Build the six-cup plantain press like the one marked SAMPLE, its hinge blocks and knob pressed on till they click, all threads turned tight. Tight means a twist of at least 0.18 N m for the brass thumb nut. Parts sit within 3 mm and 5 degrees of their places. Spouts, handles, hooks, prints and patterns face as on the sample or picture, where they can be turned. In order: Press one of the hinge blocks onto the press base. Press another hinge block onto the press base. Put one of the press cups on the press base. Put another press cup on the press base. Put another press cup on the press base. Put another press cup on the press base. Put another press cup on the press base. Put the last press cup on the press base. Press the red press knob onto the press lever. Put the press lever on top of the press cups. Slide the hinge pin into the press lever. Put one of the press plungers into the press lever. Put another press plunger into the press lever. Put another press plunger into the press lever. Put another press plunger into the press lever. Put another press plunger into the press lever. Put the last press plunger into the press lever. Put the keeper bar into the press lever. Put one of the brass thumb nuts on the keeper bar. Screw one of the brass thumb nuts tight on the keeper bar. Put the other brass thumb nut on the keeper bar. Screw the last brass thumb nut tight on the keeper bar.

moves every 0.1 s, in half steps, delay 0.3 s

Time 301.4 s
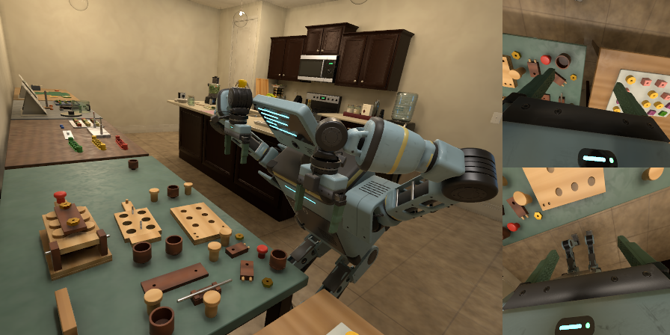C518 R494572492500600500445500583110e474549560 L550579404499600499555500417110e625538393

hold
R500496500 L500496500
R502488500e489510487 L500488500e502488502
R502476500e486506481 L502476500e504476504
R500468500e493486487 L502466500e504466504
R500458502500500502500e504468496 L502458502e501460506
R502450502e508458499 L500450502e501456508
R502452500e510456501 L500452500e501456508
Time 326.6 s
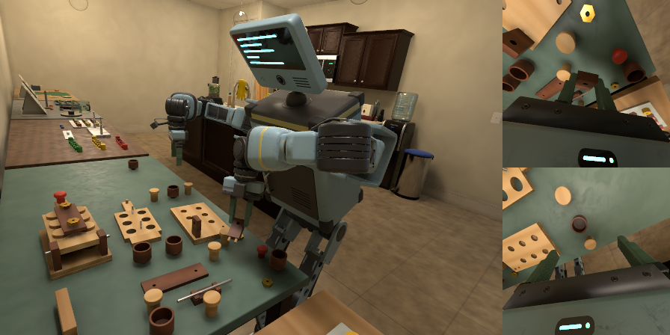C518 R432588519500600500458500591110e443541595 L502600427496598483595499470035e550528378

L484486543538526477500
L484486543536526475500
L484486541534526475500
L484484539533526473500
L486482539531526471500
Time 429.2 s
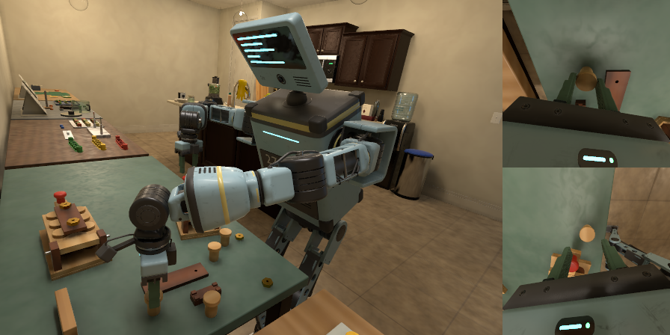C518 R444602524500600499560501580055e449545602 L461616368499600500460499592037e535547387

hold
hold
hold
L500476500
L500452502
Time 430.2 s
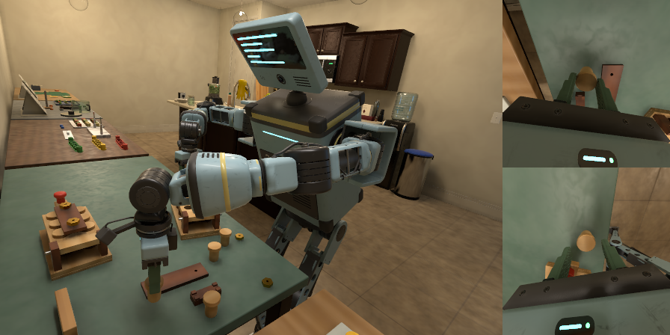C518 R443611524500600499560501580055e448546602 L461606369499600500460499592037e536542386

L499472604
L499472606
L499472606
L499472604
L499472604
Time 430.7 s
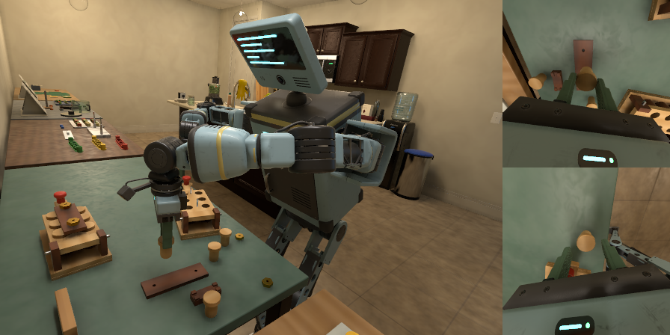C518 R443611525500600499560501580055e448546602 L460596395499600500459500591037e537532387

L499472604
L499472604
L497472604e472474546
L497472604500498500500e471474550
L499474606e473476554
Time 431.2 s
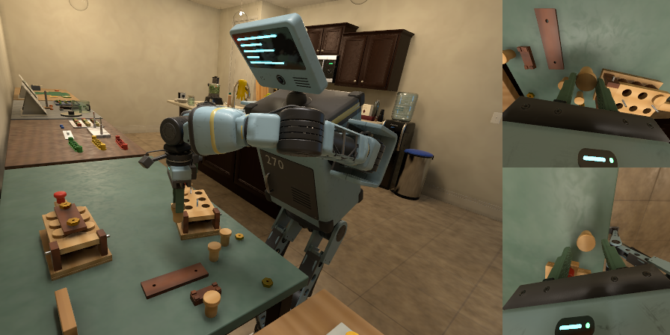C518 R443611525500600500560501580055e448546602 L460589421499600500459499591037e531525394

L499476602
L498492588
L498516568
L499542538
L499560512
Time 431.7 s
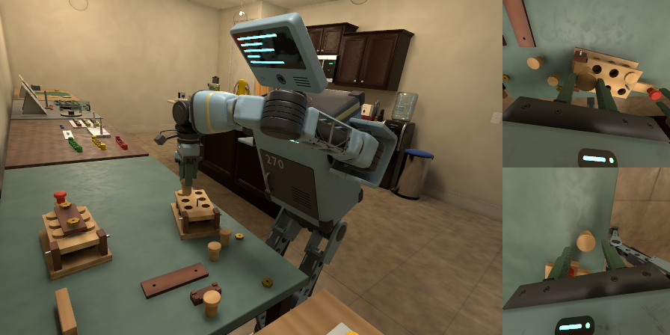C518 R443611525500600499560501580055e448546602 L459582450499600500459499591037e523518408

L500560502
L500546500
L500526500
R500500500
hold
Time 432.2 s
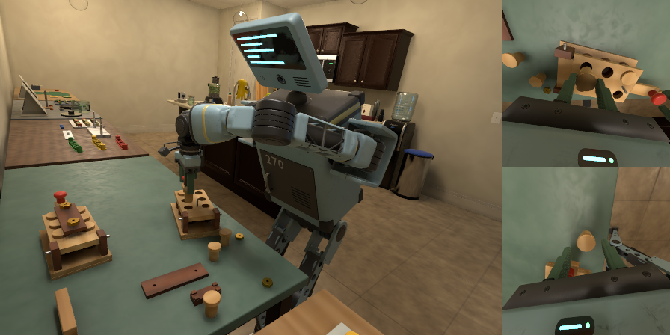C518 R443611524500600500560500580055e448546602 L458594460500600501458499591037e518524414

hold
L500502498
L500506500
L500508500
L500508500
L500510500
L500510500
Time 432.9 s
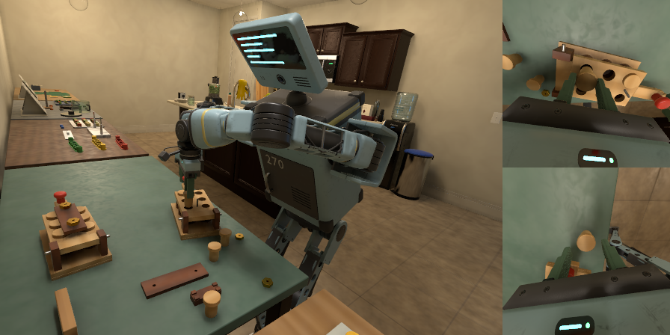C518 R443611524500600499560501580055e448546602 L458597460500600501459499591037e518526414

L500508500
L500504500500500502500
hold
hold
L500512500
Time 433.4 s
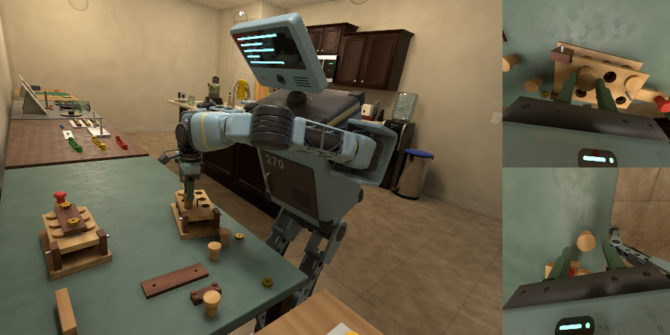C518 R443611524500600499560501580055e448546602 L458599460500600501459499591037e517527414

L500526500
L500532500
L500530500
L500524500
L500516500
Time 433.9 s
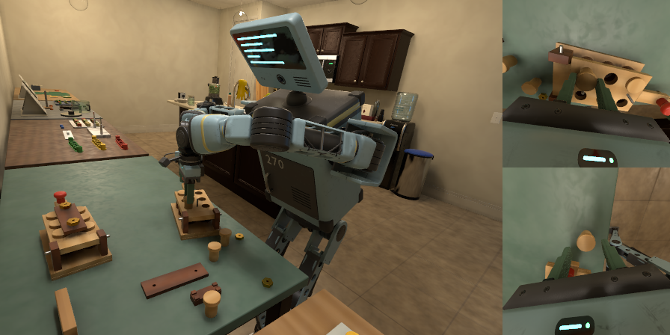C518 R443611524500600499560501580055e448546602 L458602460499600500459499591037e517529413

L500508500
L500502500500500500510
L500500500500500500508
hold
hold
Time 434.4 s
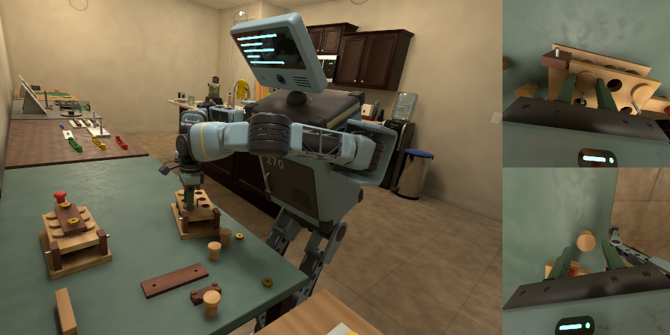C518 R443611524500600499560501580055e448546602 L458608459499600500458499591037e516532414

hold
hold
R500514500 L500476500
R500528500 L500452500
R500530500 L502440496
R500524500500500500460 L505440486500500498510
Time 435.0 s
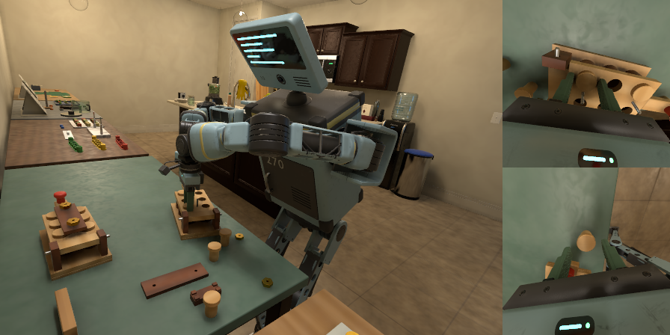C518 R443611524500600499560501580055e448546602 L458608459499600500458499591045e516532414

R502514500500500500460 L514458459
R500506498500500500460 L524482432
R500502498500500500490 L532504411e548488430
R500502498500500500490 L537516403
R500502498500500502490 L537520401
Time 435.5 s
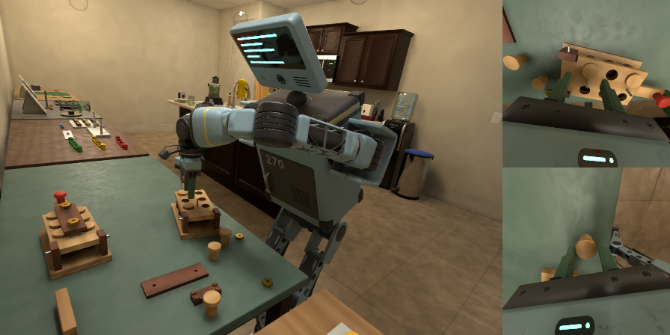C518 R444617525500600499560500580038e447547601 L460594456499600500459499591055e520524410

L535520403500502500500
L535522401
L535520401
L535520401
R500502500498500500500 L537520403
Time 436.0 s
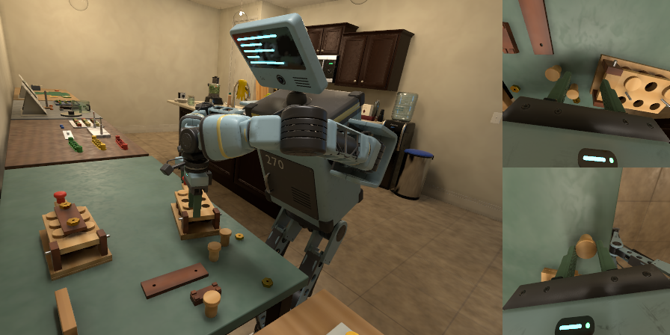C518 R444617524499600500560500580036e447547601 L470598430499600501459499591055e534524391

L537520403e554508463
L535520403
L533520401
L535520401
L535518405
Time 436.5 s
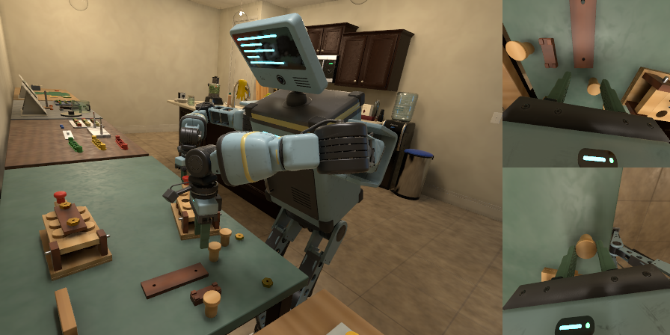C518 R444617525499600500560501580036e447547601 L480603402499600500459499591055e550528378

L532518414
L524516434
L516510455500502500500
L508502477
hold
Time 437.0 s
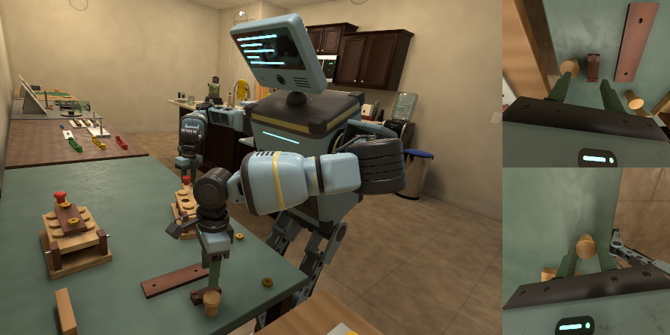C518 R444617524499600500560501580036e447547601 L490609376499600500459499591055e564533371

L498500500
hold
R500498498
R500480498
R500460500
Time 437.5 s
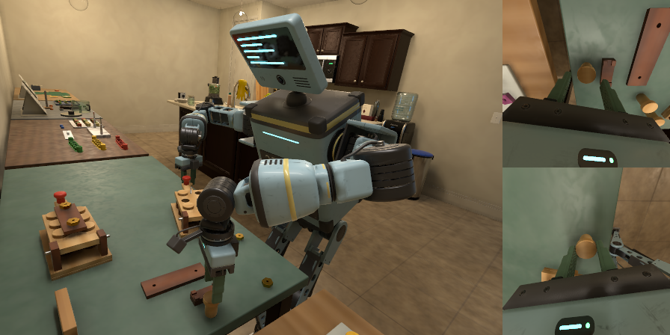C518 R444617524499600500560501580036e447547601 L492610370499600500460499592055e567534370

R500444502
R500436500
R500434500
R500436500
R500436500
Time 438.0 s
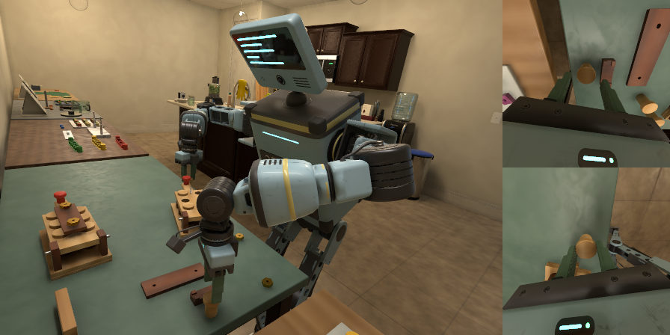C518 R444609524499600499561501580036e449546602 L492610370499600500460499592055e567534370

R500436498
R501440486500496500500
R503450468500494500500e467480465
R510472439502488500500e451470437 Le500496500
R516496415500484500500
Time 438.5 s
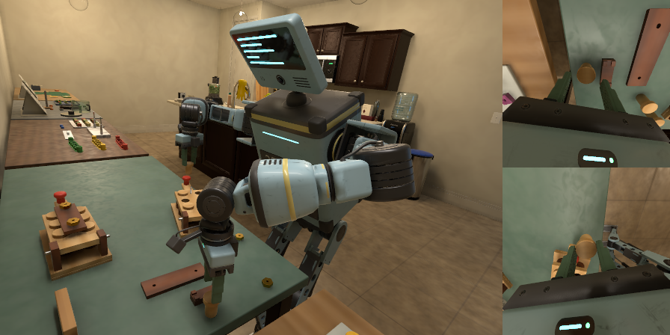C518 R444591524499600499561501580036e448544602 L492610370499600500460499592055e567534370

R528506408500480500500
R542506411500480498500
R555508421500480500500
R560514431498482500500e468484409
R548530452498486500500e480492434
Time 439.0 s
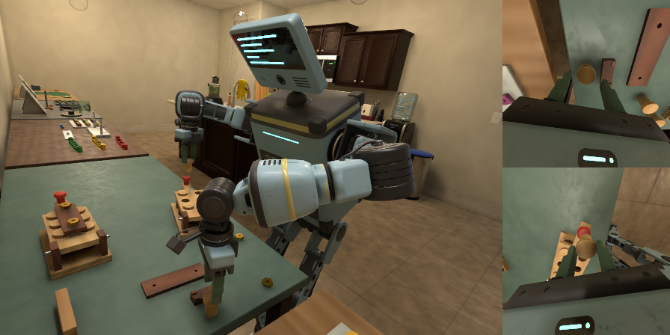C518 R447585509499600500552501586036e435537583 L492610370499600500460499592055e566534370

R529544472498492500500
R513546489498496498500
R504540498
R500522500500500500500
R500506500
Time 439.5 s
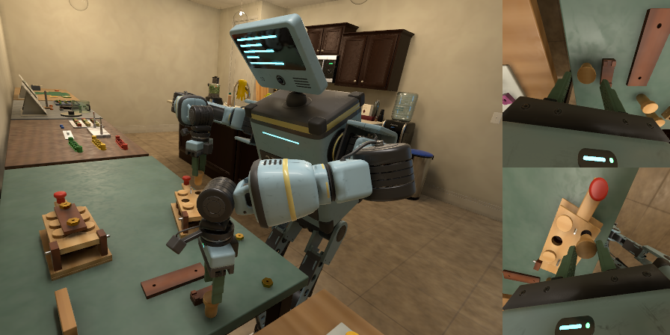C518 R461591491499600499537501593036e428535561 L492610370499600500460499592055e566534370

hold
hold
hold
R498504500
R498508500
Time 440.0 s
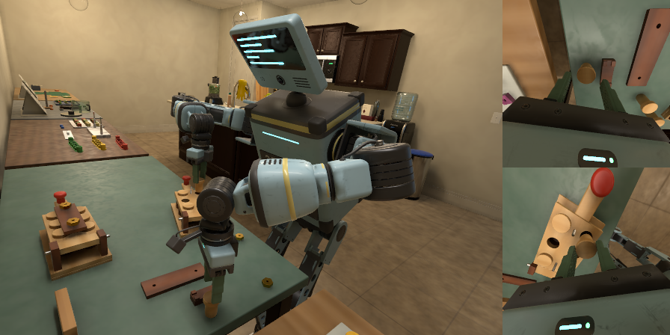C518 R462597491500600499536501593036e427538560 L492610370499600500460499592055e566534370

R500510502
R500510502
R500510500
R500508500
R500504500
R500502500
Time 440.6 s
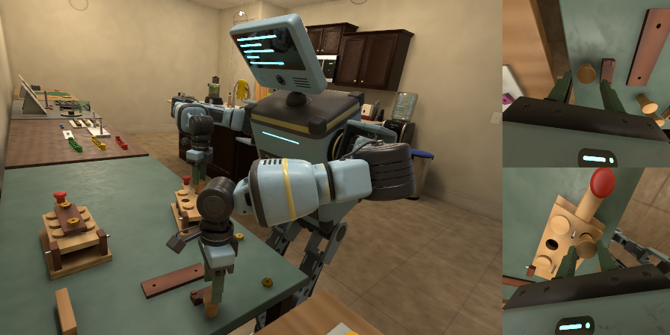C518 R462599491500600499536501593036e427539561 L492610370499600500460499592055e566534370

hold
hold
R500514500
R500528500
R500532500
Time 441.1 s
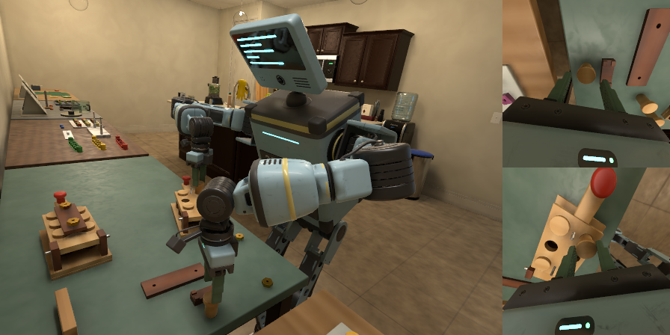C518 R462600491500600499536501593036e427540561 L492610370499600500460499592055e566534370

R500530498
R500522500
R500514500
R500508500
R500502500500500500510
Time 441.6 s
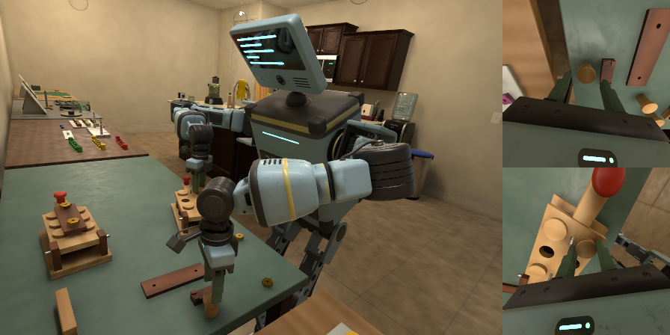C518 R462607491500600499536500593036e427543560 L492610370499600500460499592055e566534370

R500500500500500500509
hold
hold
hold
hold
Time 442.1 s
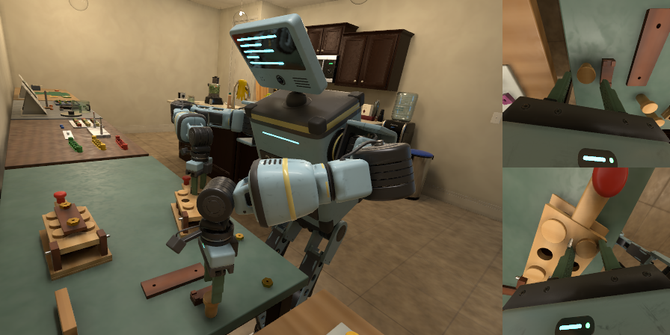C518 R462609491500600499536501593045e427544560 L492610370499600500460499592055e566534370

R500476500e502482500
R500450500e502470504
R503436494e500466500
R509438487500500500510e499470484
R522454460500498500500e495472445
R538480435e492480407
R550500416502496500500e495490381
